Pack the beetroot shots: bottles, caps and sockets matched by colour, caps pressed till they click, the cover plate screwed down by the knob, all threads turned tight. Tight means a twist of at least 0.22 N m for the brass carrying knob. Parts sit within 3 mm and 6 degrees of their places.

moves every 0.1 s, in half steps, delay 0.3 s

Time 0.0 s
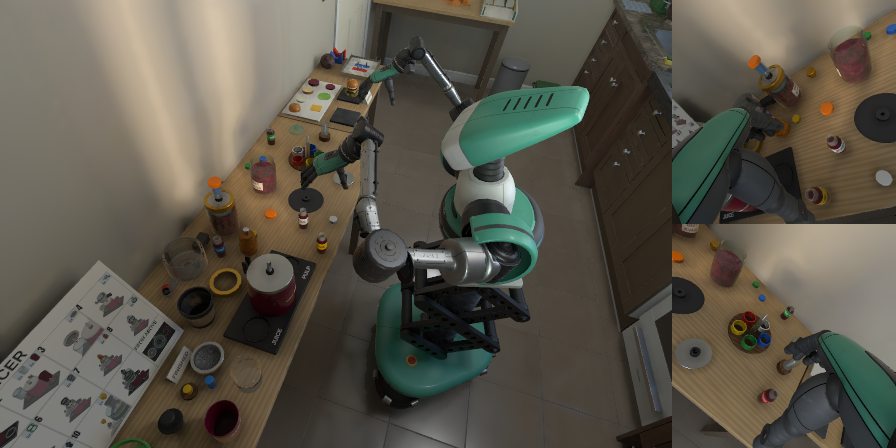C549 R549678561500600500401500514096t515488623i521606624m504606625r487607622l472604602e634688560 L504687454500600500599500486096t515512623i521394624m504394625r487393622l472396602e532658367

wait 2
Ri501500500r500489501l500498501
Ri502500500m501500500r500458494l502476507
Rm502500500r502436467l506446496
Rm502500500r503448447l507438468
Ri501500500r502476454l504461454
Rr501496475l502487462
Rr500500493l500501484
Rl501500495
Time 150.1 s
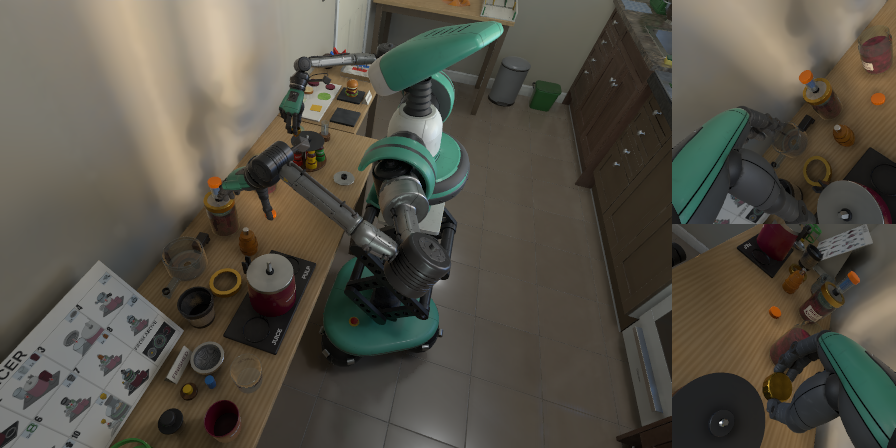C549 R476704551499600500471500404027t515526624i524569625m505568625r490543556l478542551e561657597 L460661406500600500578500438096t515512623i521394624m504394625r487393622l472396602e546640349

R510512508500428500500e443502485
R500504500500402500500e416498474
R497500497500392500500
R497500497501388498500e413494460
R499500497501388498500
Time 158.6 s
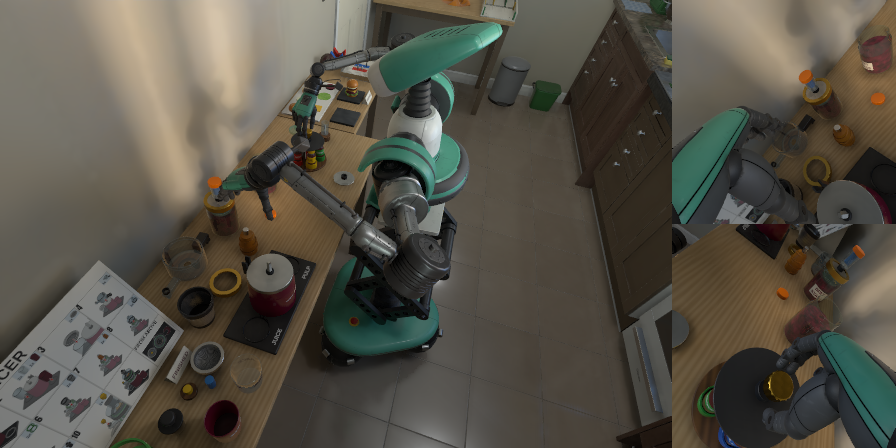C549 R485712560500600500465500406050t515515624i524579625m507580625r490540566l478540559e572649599 L460661406500600500578500438096t515512623i521394624m504394625r487393622l472396602e546641349

R499498497500392500500e408494460
R501502498500392500500e418488458
R500500500502392501500
R500500500503392499500t500504500i500496500m500496500e439486458
R502500501503392499500i500498500m499498500
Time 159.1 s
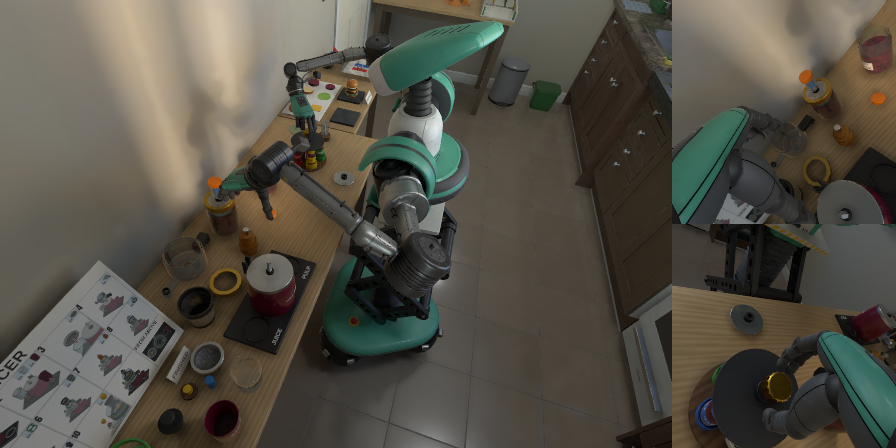C549 R484712559500600499557499418050t515515624i524579625m507580625r490540566l478540559e549649592 L460661406500600500578500438096t515512623i521394624m504394625r487393622l472396602e546640349

R501500503504392502500t500501500i500499500m500499500e465482470
R502500501502392501500t500501500i500499500m500499500
R500498500502404501500t500508499i500495499m500495499r500500499l501500499
R500498500502442501500t500502500i500498500m500497500r500501500l500499501
Rt500507499i500496499m500497499r500500499l500499500
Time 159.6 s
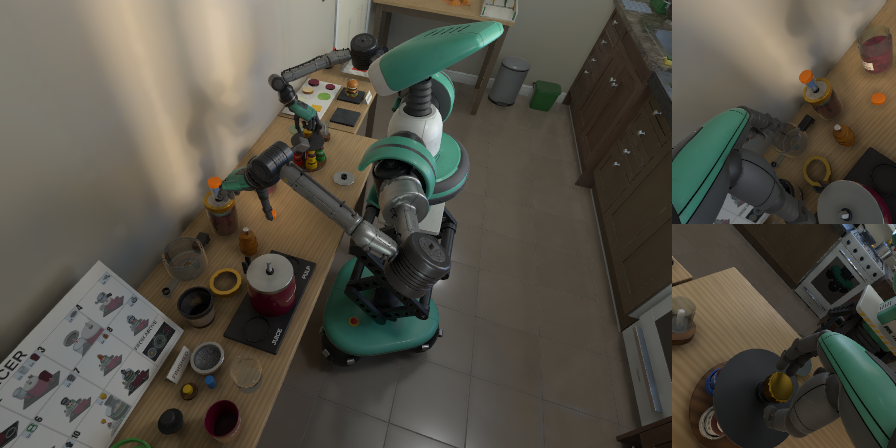C549 R484712559500600499600500499045t515517624i524577625m506578625r490540566l478540559e534645582 L460661405500600500578500438096t515512623i521394624m504394625r487393622l472396602e546640349

Rt500497500i500501500m500501500r500500501l500500501
Rt500502500i500497500m500497500
Rt500502501i500492501m500492501
Rm500490501
Rt500504500i500495500m500495500
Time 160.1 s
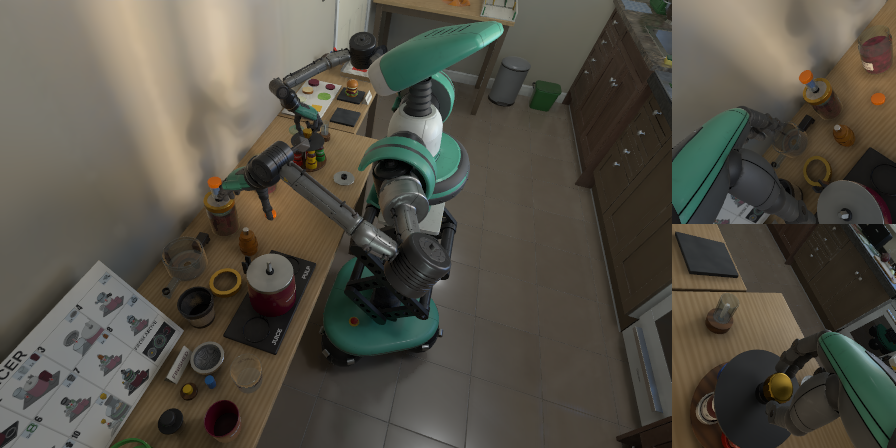C549 R484712559500600500594500534037t515521624i524573625m506574625r490540566l479539560e533644581 L460661406500600500578500438096t515512623i521394624m504394625r487393622l472396602e546640349

Rt500501499m500498499
Rt500509498i499495499m500496498r500500498l500500499
Rt501517496i499491498m499492497r500500497l500500497
Rt502521495i498489497m499489496l501500497
R500502500500504500500t502519495r500500497
R500506500500516500500t501519494i498488496m500489496r500500497l501501498
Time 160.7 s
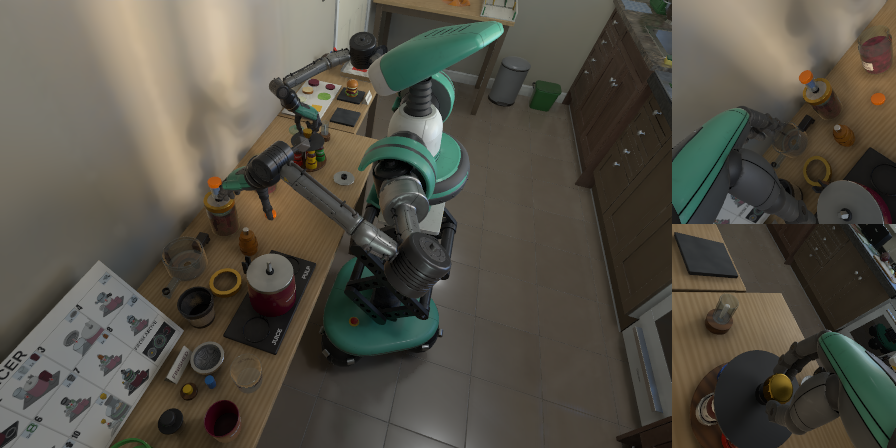C549 R485712559500600500594500534029t515524624i524568626m507569626r490540566l479539559e533644581 L460661406500600500578500438096t515512623i521394624m504394625r487393622l472396602e546640349

R500510500500538500500l500500498e496504498
R498510499500572500500t502519495i499488497r500500497l500500498e506512507
R498510499500598500500r500500497l500500498e515518515
R498510499498612499500e529516525
R497510501500616500500r500501497l500501498
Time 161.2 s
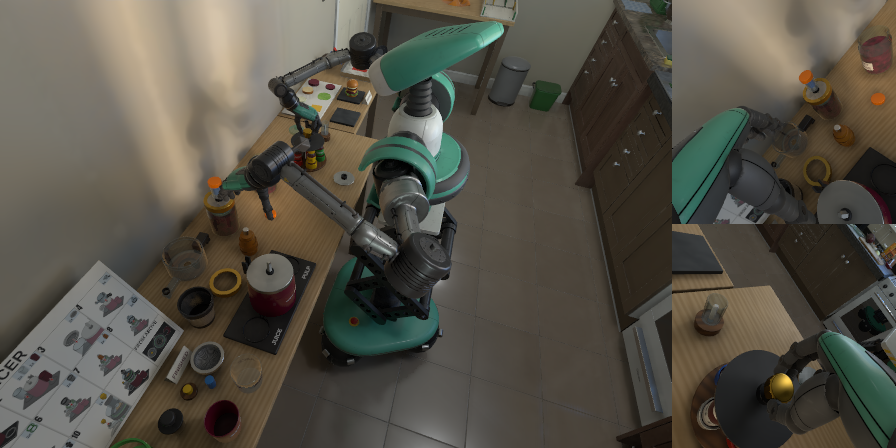C549 R485712559500600501599500516027t515526624i524567625m506568625r490540561l479540555e533644581 L460661405500600500578500438096t515512623i521394624m504394625r487393622l472396602e546640349

R499510502500616500500
R499510502500616500500e572510545
R498510504499616502500r499501499l500501498e581504544
R498510504499616502500e591504542
R498510504500616500500e598502536
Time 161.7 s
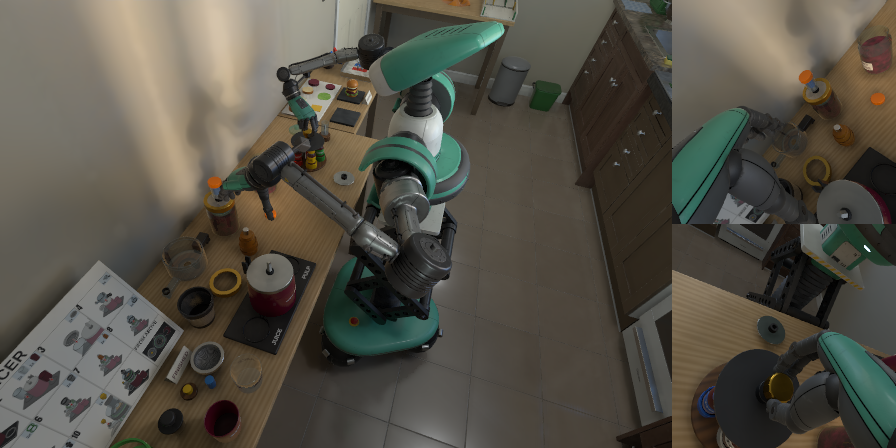C549 R485713559500600501568500426027t515526624i525567626m506568625r490541558l479541552e541647588 L460661405500600500578500438096t515512623i521394624m504394625r487393622l472396602e546640349

R498510504498616499500r500501499
R498510504499616502500
R501510503499612502500
R501508503499602502500
R501508503498592499500
